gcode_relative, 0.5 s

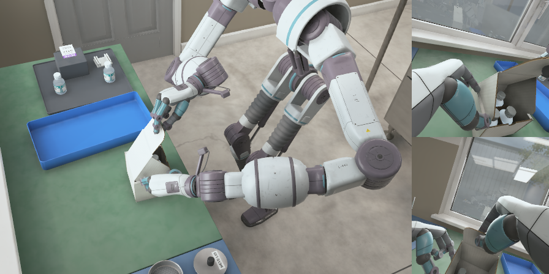R 625 204 259, 59 28 -76, 79 -5 60, 0, tips 22 52 152, 24 71 154, 9 55 79. L 670 272 122, -11 -74 -66, -99 14 0, 38, tips 21 -17 153, 21 -98 154, 9 -54 93. Base. Camera 1002 1073 1234, -36 -58 -73, -87 48 5

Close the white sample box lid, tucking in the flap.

T1 G91 G1 X-37.3 Y8.0 Z-29.4 A-0.9 B-12.4 C-4.5 S0.0
T2 G91 G1 X-0.2 Y-0.8 Z-5.3 A0.0 B0.0 C0.0 S38.1
T2 M100 (thumb) 0.5 -1.0 0.0
